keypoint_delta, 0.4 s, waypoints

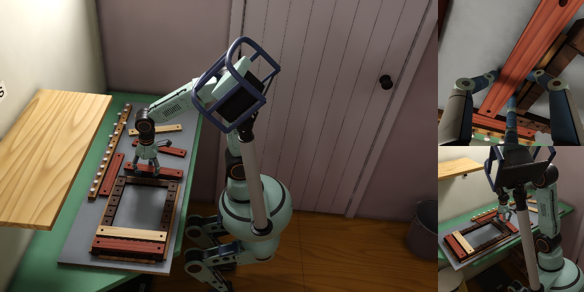R -213 1217 1245, 0 100 0, -15 0 -99, 54, tips 0 -33 149, 31 19 149, -30 19 148. Base. Camera 1262, 4 65 76, 100 -6 0

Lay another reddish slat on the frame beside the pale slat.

R495475459499499486502499515t500509498i494494499m504494499 B500500500
